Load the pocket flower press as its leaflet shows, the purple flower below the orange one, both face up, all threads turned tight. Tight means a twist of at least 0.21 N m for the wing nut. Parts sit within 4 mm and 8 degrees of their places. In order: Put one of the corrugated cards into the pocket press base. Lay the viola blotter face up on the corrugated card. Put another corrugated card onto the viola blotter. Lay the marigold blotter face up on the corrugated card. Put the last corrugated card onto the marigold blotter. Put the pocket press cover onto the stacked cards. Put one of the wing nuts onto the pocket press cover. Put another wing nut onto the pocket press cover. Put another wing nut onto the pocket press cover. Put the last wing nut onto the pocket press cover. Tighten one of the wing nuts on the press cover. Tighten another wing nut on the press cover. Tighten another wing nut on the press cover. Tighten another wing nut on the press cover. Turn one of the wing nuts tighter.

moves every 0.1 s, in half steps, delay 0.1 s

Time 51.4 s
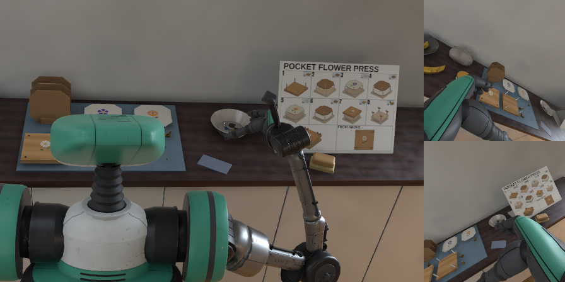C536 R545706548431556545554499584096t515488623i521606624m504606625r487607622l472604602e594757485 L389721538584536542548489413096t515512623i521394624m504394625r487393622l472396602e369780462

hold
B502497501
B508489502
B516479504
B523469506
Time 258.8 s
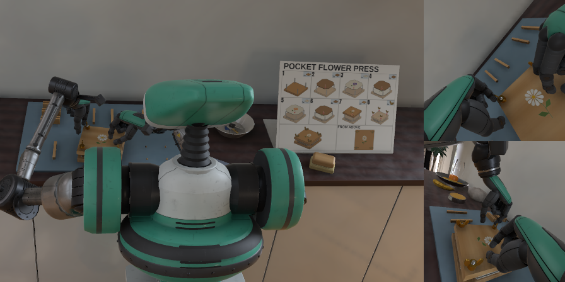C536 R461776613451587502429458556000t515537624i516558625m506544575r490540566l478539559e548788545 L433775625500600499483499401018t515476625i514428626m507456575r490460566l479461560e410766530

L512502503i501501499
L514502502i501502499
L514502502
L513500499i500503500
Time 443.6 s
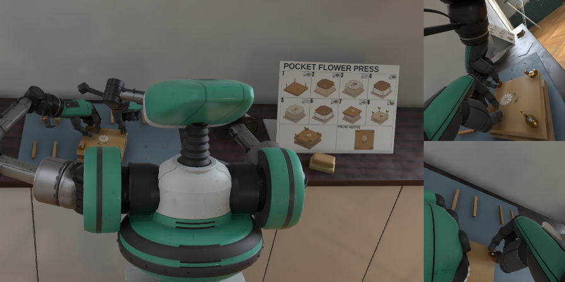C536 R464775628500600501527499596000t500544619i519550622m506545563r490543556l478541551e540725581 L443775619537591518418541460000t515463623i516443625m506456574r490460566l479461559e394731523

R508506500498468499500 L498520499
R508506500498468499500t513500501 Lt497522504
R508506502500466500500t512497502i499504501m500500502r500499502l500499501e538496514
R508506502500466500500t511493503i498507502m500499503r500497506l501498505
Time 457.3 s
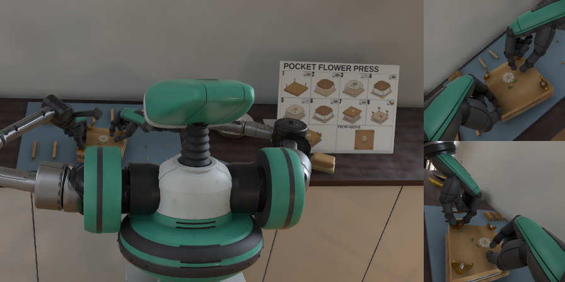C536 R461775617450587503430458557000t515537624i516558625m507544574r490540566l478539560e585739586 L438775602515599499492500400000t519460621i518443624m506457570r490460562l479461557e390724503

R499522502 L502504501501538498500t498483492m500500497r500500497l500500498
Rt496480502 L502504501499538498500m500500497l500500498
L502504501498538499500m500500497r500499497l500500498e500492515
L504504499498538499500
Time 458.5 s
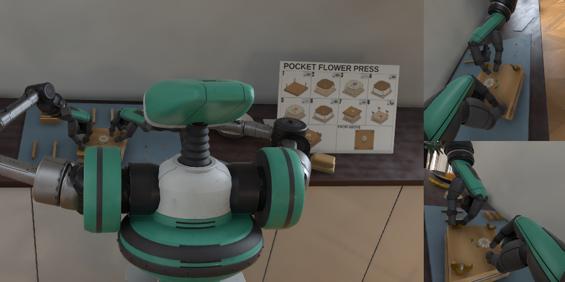C536 R461775617450587502430458558000t516536623i516558625m507544574r490540566l478539560e585739586 L437775604510599490427500432000t530457621i517447623m506455563r490458556l478458551e391722514

hold
L503504497498506499500
L503504497498518499500
Rt495483503 L505504497496532499500e507490527
L505504497496538499500t487492497i502510496
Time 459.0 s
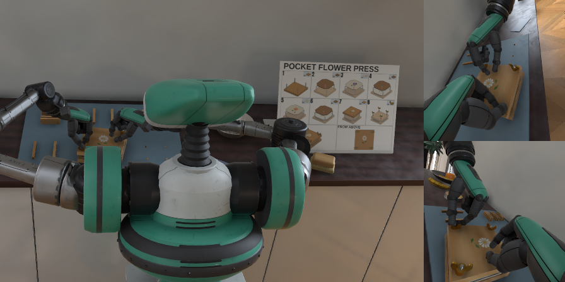C536 R461775617450587502430458558000t516536624i516558625m507544574r490540566l478539560e585739585 L437775604509599489422500438000t532457620i517447622m506455563r490457556l478458551e392721517

Rt495484503 L505504495496538499500t486491497i502510496
Rt494484503 L504504493498526499500t485490497i502512495
Li502511495
Rt494484502 Lt485495498
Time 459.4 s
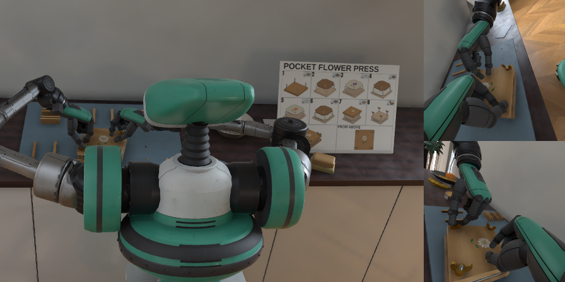C536 R461775617450587502430458558000t516536625i516558625m507544574r490540566l478539560e585739585 L437775605507599488412501453000t533453619i517449622m506455563r490457556l478458551e393721521

R500522500t494484502 Lt486498500i502508496
L504504493496506501500t485500500i501506497
Rt494484502 L504504493496518501500t485501501
R501522502 L504504495498524501500i501505498
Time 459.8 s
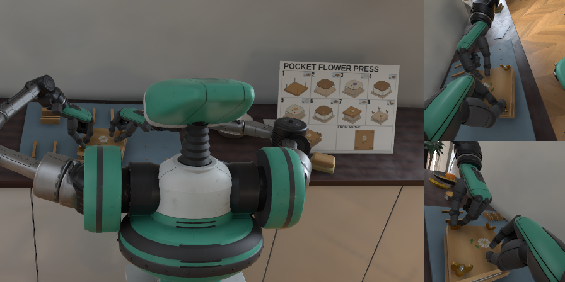C536 R461775616450587502430458558000t515536625i516558625m507544574r490540566l478539560e585739585 L438775604507599488411501455000t532452618i517449622m506455563r490457556l478458551e393721521

L504504493498516499500t485500501i501506497
hold
L502504492
L502504492498504501500
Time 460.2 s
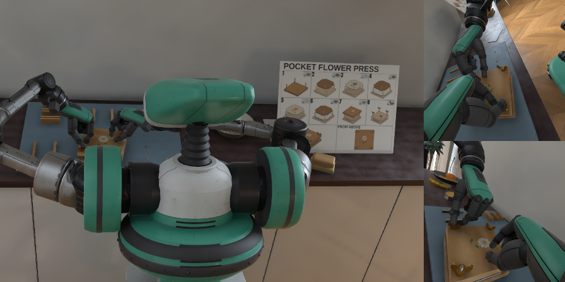C536 R461775616450587502430458558000t516536625i516558625m507544574r490540566l478539560e585739585 L438775604506599487407501463000t533451618i517449622m506455563r490457556l478458551e394721524

Rt494484501
L500500500500500500500
hold
Rt493484502
hold
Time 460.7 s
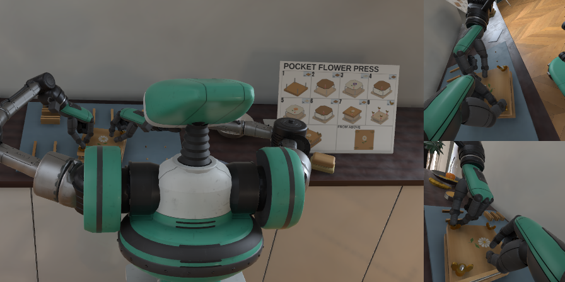C536 R461775616451587502430458558000t515536623i516558625m507544574r490540566l478539560e585739585 L438775604507599487407501462000t533451618i517449622m506455563r490457556l478458551e394721524

hold
L500496500
Rt494485503 L500490500
L500484500
L500478500t489502501
Rt494485503 L500472500t489505503i501503499m500500502r500501502l500501501
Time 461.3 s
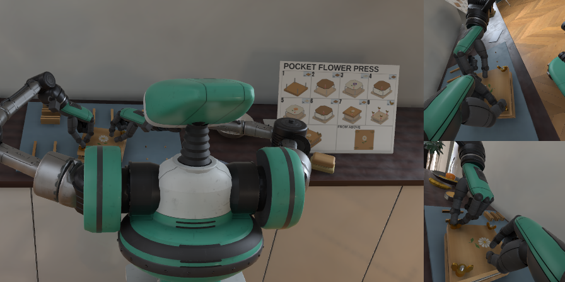C536 R461775616450587502430458558000t515536624i516558625m507544574r490540566l478539560e585739585 L438773604506599487407501463000t533451618i517448622m506455563r490457556l478458551e394721524

R499524502 L498470501t488512505i499495501m500503504r500502506l501501503
L498474501t491521505i498483504m500501509l501502507
Rt495486502 L499476504t491520505i498483504m500500508l501501505
L499486504t493512502i499490502r500500502
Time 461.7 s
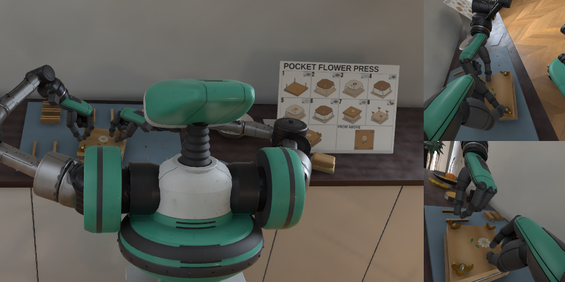C536 R461775616450587502430458558000t514536624i516558625m507544574r490540566l478539560e585739585 L438767604506599487407501463004t520467623i516439624m506457570r490459561l479460556e394719524

Rt496486502 Lm500500502r500500502l500500502
Lm500500502r500500502
Lm500500501r500500502l500500502
R499520504 Lt500495500i500503500r500500503
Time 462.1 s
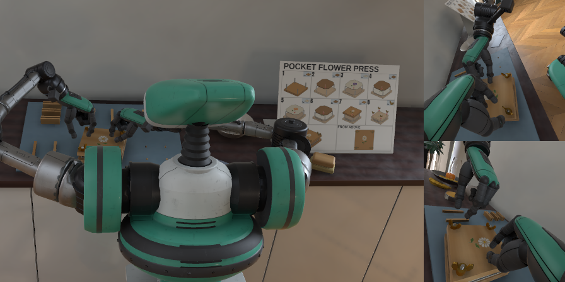C536 R461775616451587502430458558000t514536624i516558625m507544574r490540566l478539560e585739585 L438766604506599487407501463015t515474625i515433626m506457574r490459564l478461558e394719524

R499510504t497486503 L500502508504498495500t500494500i500506500
R499498502t497486503 L502504515509498490500t500494500i500506500r500500501
R499480502 L506504522514496485500t500495500i501506500
R502466499499502498500t498485501i500503500 L511504528518494480500t500497500i500503500
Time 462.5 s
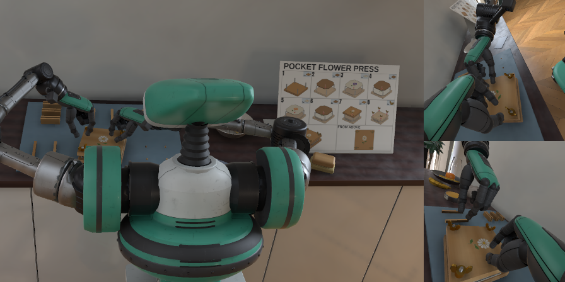C536 R461774617451587502429459558005t513531626i516558625m507544574r490540566l478539560e585738586 L438766606511599491408507462006t515468625i516438626m506456574r490460566l478460559e394720523

R503462490496508493500t500489499i499509500 L514506531519494476500t500493498i501508498m500500499r500500499
R503468482493516488500t503499498i499511500 L514506531521494477500t500498500i500502500m499500500r500501500
R501486475490522483500t503504498 L512510530521494477500t500496499i501505499r500500499
R501498473489526480500t502505499 L509512529520494479500t500492497i501508497m500500497r500500497l501500498
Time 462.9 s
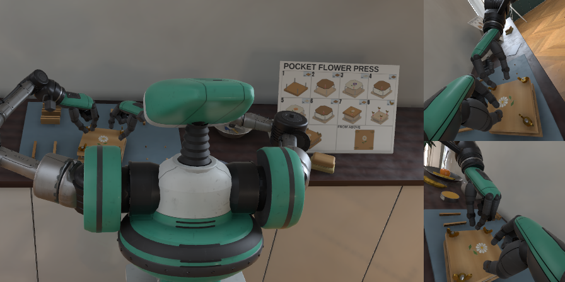C536 R462767614457590502432466565020t514520625i515567625m507544574r490540566l478539560e584734586 L442767614527596506412527461000t515463624i516444625m506456574r490460566l478460559e394723523

R504504472487526480500i500501500e469480506 L506518522515494483500t500501500i500498500m501500500r500500501l501501500
R505506472487526480500e467478506 L507524512509496490500r500500501e500508500
R505506472489526480500t500501500e462480504 L505528505505498495500i499495502m500500502r500500502e501504502
R504504472489526480500 L501524502t500502501
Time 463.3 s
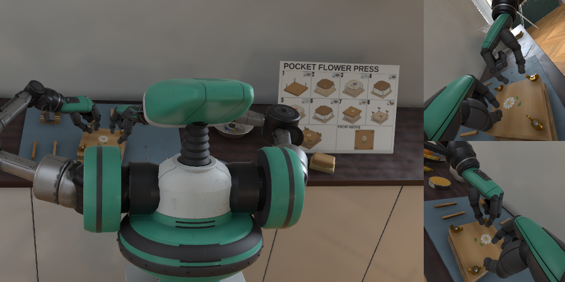C536 R463769607472596500445484582018t515524624i515569625m507544574r490540566l478539560e576730588 L443772619537591517417540461000t515463624i516442625m507456574r490460566l479461559e394727523

R503504474487526480500 L501522498
R502506476488524482500 L501514498
R501504482492518485500 L500508500
R501502488493512488500
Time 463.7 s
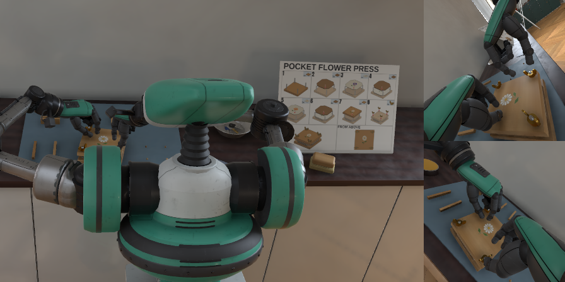C536 R464770603483598496458496590017t515525624i515569625m507544574r490540566l478539560e570727588 L443774619537591517417541461000t515463624i516442626m506456574r490460566l479461559e394727523

R502502494
R501502498499502498500 Lt499503501
R500500500
Lt499504501
Lt499504501
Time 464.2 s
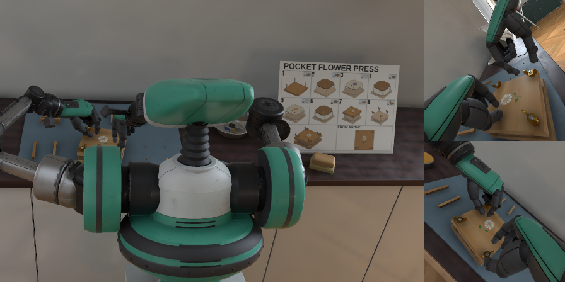C536 R464770601487599495461500592017t515525624i515569625m507544574r490540566l478539560e566726588 L443774619537591517417541461000t515462624i516442626m506456574r490460566l479461559e394728523

hold
R500500500 Lt499505501
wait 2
Lt499506501
L500512500
L501514498
L501516498
L502516501t499508502
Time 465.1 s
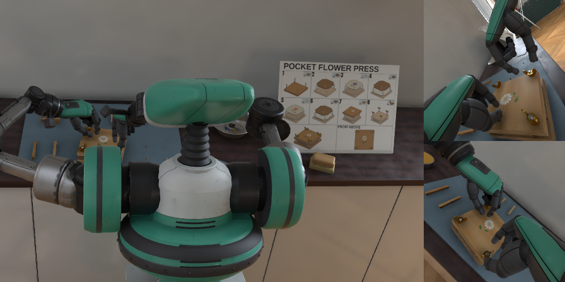C536 R464770601487599495461500592017t515525624i515569625m507544574r490540566l478539560e566726588 L443775619537591518417541461000t515462623i516442626m506456574r490460566l479461559e394728523

L502518501t499509503
hold
Lt498510503
Lt498511503
Lt498512503
Lt498513503
R499500502499500502500 Lt498513503
R501500502498500506500t501505499i501496499m500500499r500500499l501500499 L504520501t498514503
R501500502495500509500t500501500i500499500m499500500r499500500 Lt498515503
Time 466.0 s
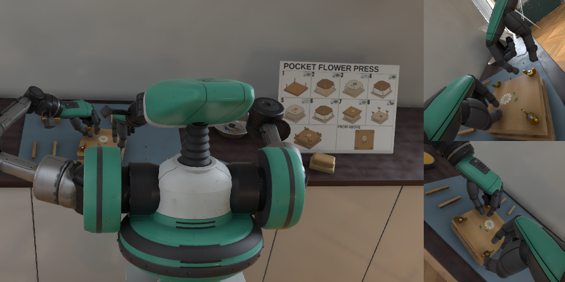C536 R464770601486599495461500592017t515525624i515569625m507544574r490540566l478539560e566726588 L443775619537591518417541461000t515461624i516442626m506456574r490460566l479461559e394728523

R503500505492500512500t500504500i500497500r500500499
R505500505492502514500t500507499i500494499m500500497r500500498l500500498 Lt498515503
R503500505494502515500t500499500i499501500m500500501r500500501l500500501 Lt498516503
R501500502495500511500m500500501r500500501l500500501
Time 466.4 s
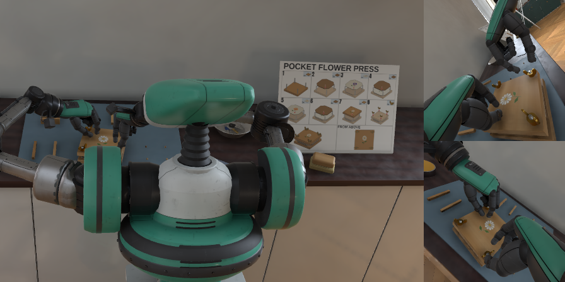C536 R465769601478597491462500592010t515530624i516565625m506544573r490540565l479539559e571729588 L443775619537591518417541461000t515462624i516442626m506456574r490460566l479461559e394728523

Lt498516503
R499502502499500502500 Lt498517503
hold
Lt498517503
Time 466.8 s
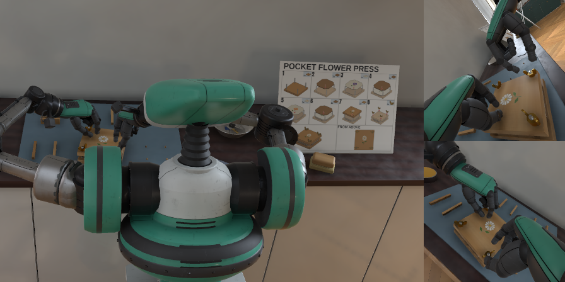C536 R465769601473596489462500592015t515526624i515567625m506544574r490540566l479539559e573731588 L443774619537591518417541461000t515462624i516442626m506456574r490460566l479461559e394728523

R499500504 Lt498518503
hold
Lt498518503
R498502506
L500522500t498519503
hold
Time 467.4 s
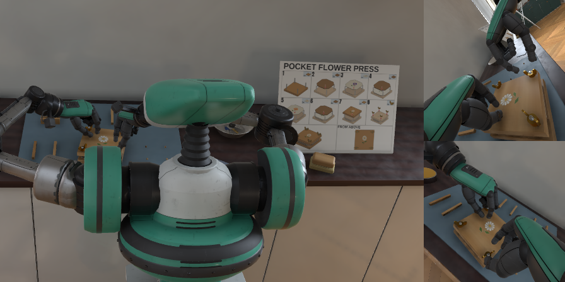C536 R465769601473596489462500592015t515526624i515567625m506544574r490540566l479539559e573731588 L443774619537591518417541461000t515463624i516442626m506456574r490460566l479461559e394728523

hold
R500508500500496500500t500504500i500496500e504498501
R500516500500492500500t501506499i501495499m500500499r500500499e508502500 Lt498519503
R500522500498492499500t500502500i500499500m500500501r499500500e506508500
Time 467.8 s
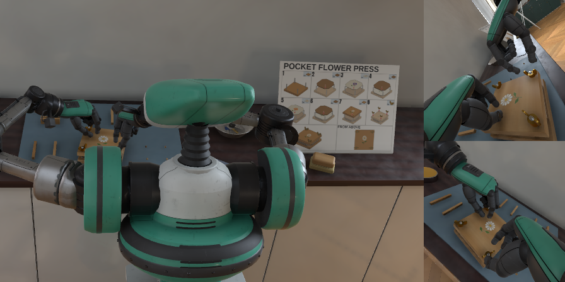C536 R465770601473596489460499592012t515528624i515566625m506544574r490540566l479539559e574731588 L443774619537591518417541461000t515463624i516442626m506456574r490460566l479461559e394728523

R498522499498494501500t500502500i500498500m500500501e504508499 L500522500t498520502
R498522501500496500500t500510497i501490497m500500498r500501498l500500498e504510499
R499518502500500500500t500503500i500497500m500500499r501500500l501500500e501508498
R499512502500514500500t500501501i500499501m500500501r500500501l500500501
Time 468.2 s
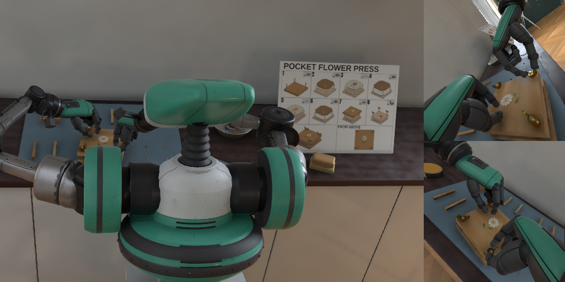C536 R465775601473595487457500590000t515535623i516558623m506544573r490540565l479539559e575733588 L443774619537591518417541461000t515464624i516442626m506456574r490460566l479461559e394728523

R498506499500528500500t500494502l500500501 L499520498
R496502499500536500500i500498501m500500501
R498500499500536500500t501507498i501493498m500500499r500500499l500500499 L498522499t498518503
R498500499501536498500t502519494i503485494m500500497r500500497l501500497
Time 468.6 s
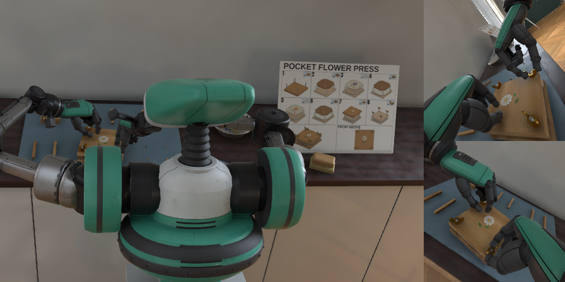C536 R465775601470595493476500597007t515530625i516560626m506544574r490540566l478539560e571734587 L444774619537591518417541461000t515464624i516442626m506456574r490460566l479461559e394728523

R498502499501536498500t503525491i503480491
R498502501501536498500t504520493m500500497r500500497l501501497e465494499 Lt498517503
R498504501498534499500i503485494m500500497r500500497
R498504499498536499500t506512496i503486494m500500497l501500498
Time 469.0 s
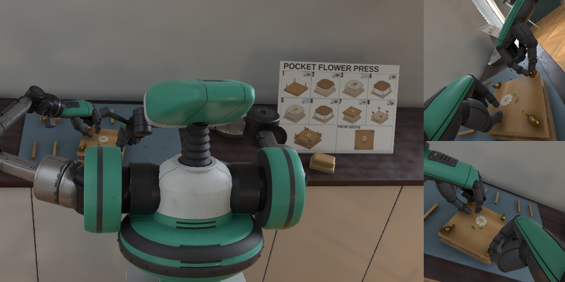C536 R465775601470595501502499600000t510542621i516555624m506544571r490540562l479540556e564733587 L443774619537591518417541461000t515464624i516442626m506456574r490460566l479461559e394728523

R498504499499536498500t506510497i502488495m500500497r500500497l500500498
R496504499501536498500t507506498i501491496m500500497l500500498 Lt498517504
R498504499500536500500t507503499i500494497m500500497r500501497l500500498e461498491
R500504500498536499500t508501500i500496498m500500497l500501498e463488492
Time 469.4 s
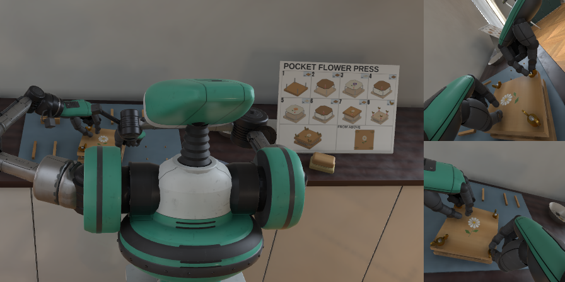C536 R464775601471595509528500596000t507543621i518554624m506544567r490540559l479540554e556734586 L443774619537591518417541461000t515463624i516442626m506456574r490460566l479461559e394728523

R500504500498534499500t509499501i499497499m500500497r500501498e463480492
R500504500501522498500l500501499
Rt510500501i499497499m500501498r500501499l500501499 L501522498
Lt497519502
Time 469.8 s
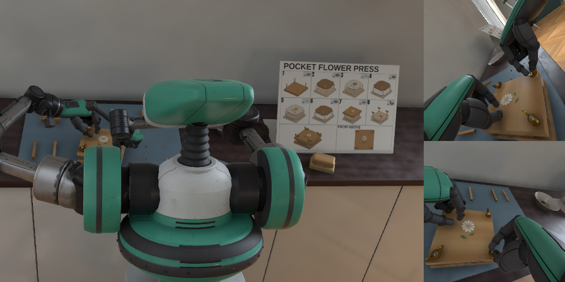C536 R464775601473595514545500589000t505543620i518553624m506544564r490541557l478541552e550731584 L443774619537591518418541461000t516463625i516442626m506456574r490460566l479461559e394728523

R502506499498502499500
Rt511499501i499499499r500501499 L500520500
R502506499498504499500t511498502i499500500 L500520500
R502506499498516499500
R502506499499526498500t511500501i499498499e472492490
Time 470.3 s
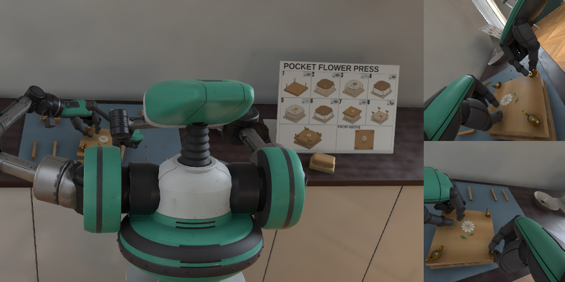C536 R464775601473595514546500589000t504543620i518553623m506545563r490542556l478542551e549731584 L443774619537591518417541461000t515463624i516442626m506456574r490460566l479461559e394728523

R502506499499522498500i499499499r499501500
Rt512499502i499501500
Ri498500500
Rt513501501i499499499 Lt497519503
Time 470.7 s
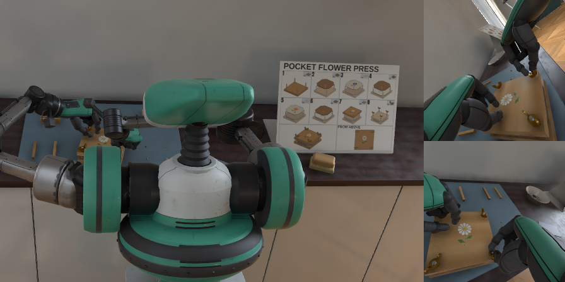C536 R464775601475595517557500582000t503543620i518552623m506545563r490543556l478542551e546730583 L443774619537591518418541461000t515463624i516442626m506456574r490460566l479461559e394728523

R502506499498500499500t513500501
R504506499498488499500t513499502
R506506500499474498500t513500502
R506506502501466498500t512503501i499496499
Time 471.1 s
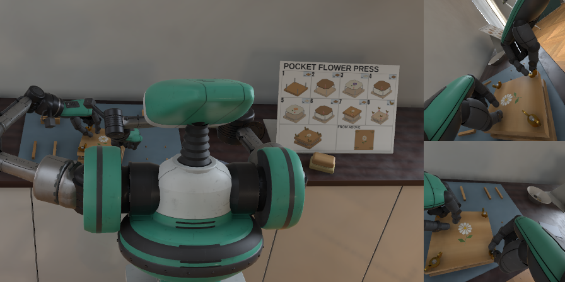C536 R464775601474595516554500584000t504543620i518552623m506545563r490543556l478542551e547730583 L443774619537591518418541461000t515464624i516442626m506456574r490460566l479461559e394728523

R506506502500464500500t510504500e540492513
R504508501498466499500t509500501i499500500m500500502r500499502l500499501
R503508503498466499500t508495502i498506501m500499507r501497504l500499503
R501506502498464499500t506486503i497515503m500500507r500498508l501498507
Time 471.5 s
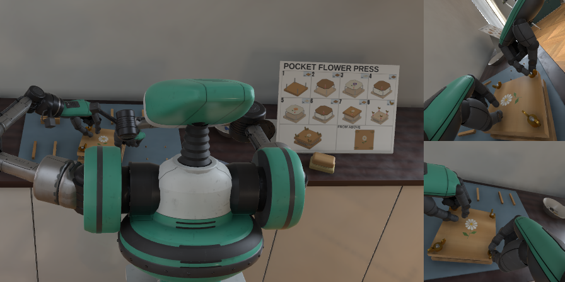C536 R464775601471595509527500596000t507542621i518551623m506545564r490542557l478541552e557728586 L443774619537591518417541461000t515464624i516442626m506456574r490460566l479461559e394728523

R501502502498466499500t507489503i497512503m500499508r500499505l501499504 Lt498518502
R501492502498478499500t508481504i497520504
R502484507t510483502i497522503m500499503r500500502l500500502
R502476509t508487500i497522502m500500502e504480501 L498520499
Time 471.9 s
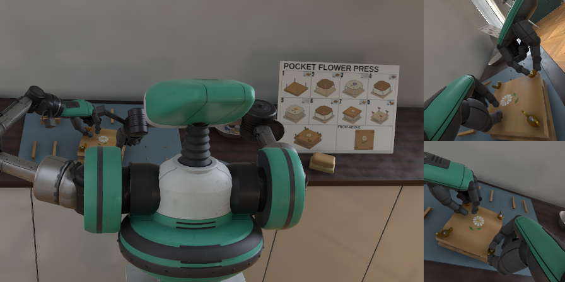C536 R464773600470595502508500600011t514527625i516561624m506543573r490540563l478540557e562728587 L443774619537591518417541461000t515464623i516442626m506456574r490460566l479461559e394728523

R501474504t500499499i499509500r500500502 L498520499t498517503
R499482502t497504500i501496500l501500501
R498494501i501492500r500500501
Rt498503500 L498522499
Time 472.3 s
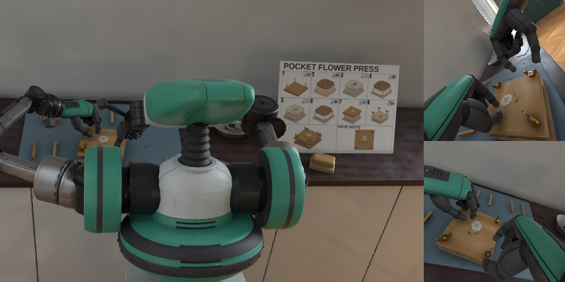C536 R465769601470595502508500600023t517522624i515575626m506543574r490540565l478539559e562725587 L444774619537591518417541461000t515464623i516442626m506456574r490460566l479461559e394728523

Lt498516504
hold
hold
R499504502
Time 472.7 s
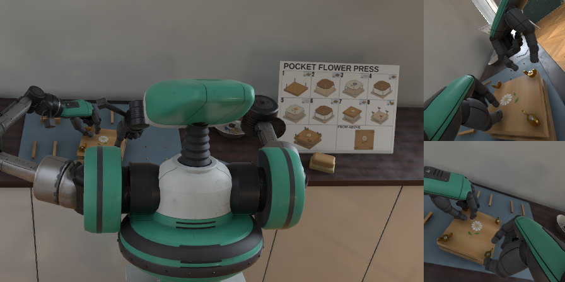C536 R465769601470595502508500600017t515525624i515569626m506543574r490540566l479539559e562725587 L443774619537591518417541461000t515463624i516442626m506456574r490460566l479461559e394728523

hold
hold
hold
R506490500502500501500t500494500i500506500 L500516500
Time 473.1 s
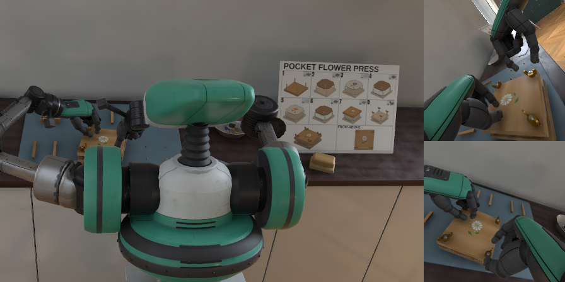C536 R465769601470595502508500600017t515525624i515569626m506543574r490540566l479539559e562725587 L443774619537591518417541461000t515463625i516442626m506456574r490460566l479461559e394728523

R518476497504502501500t500489500i500511500 L500506500t498518502
R536464491508504502500t500485500i500515500 L500498500
R550456483511504505500 L498486499
R560448477515504506500 L497472497t499512501
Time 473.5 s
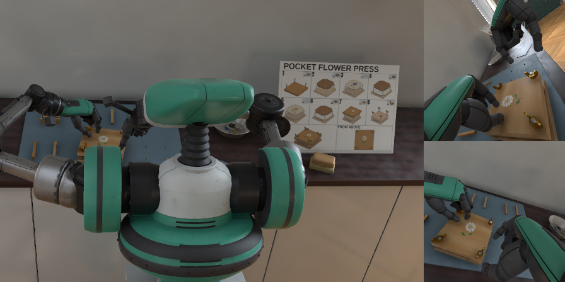C536 R470763599469595507510496599036t515512624i515583626m506543575r490540566l479539559e566723588 L444773619537591517417541461007t514471626i516442626m506456574r490460566l479461559e394728523

R565446476515504506500e556472499 L495460495501498502500i500497500
R564446478513504506500e555472496 L491456487506496508500t501497498i499492499
R560452479513504506500e550474493 L484460481509496513500t501499498i499487499
R546462484512504503500e537480494 L480466476512494516500t501505499i499484500
